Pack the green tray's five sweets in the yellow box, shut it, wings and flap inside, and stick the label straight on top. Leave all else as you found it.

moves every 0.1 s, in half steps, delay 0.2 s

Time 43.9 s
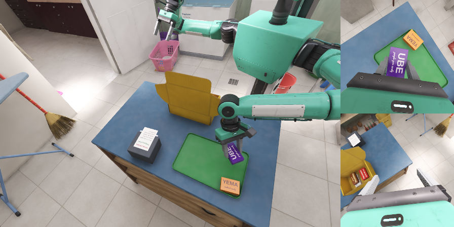C550 R473602477453580462438500578110e501621565 L544654319512591460404500471049e626587318

L527422566500516500500
L528426569500516500500e514456515
L530432572501516498500e513456519
L535440577501516498500
L539450582500516500500
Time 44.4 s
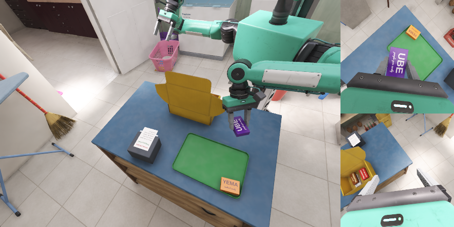C550 R473602477453580462438500578110e501621565 L551632338506591458401499486049e632575321

L542468588500516500500
L540486592501516498500
L518504595501518498500
L488518594502520501500
L454528582502520501500e423494535
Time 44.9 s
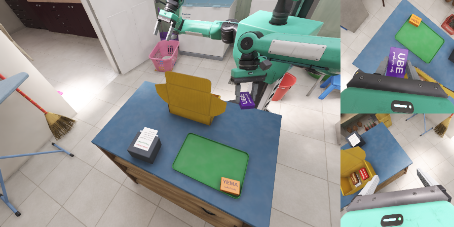C550 R473602477453580462438500578110e501622565 L560623359500590457400500500049e634567325

L430532566500520500500e413500541
L419534555500518500500
L415534549502516501500
L413534548502516501500
L413534548502518501500
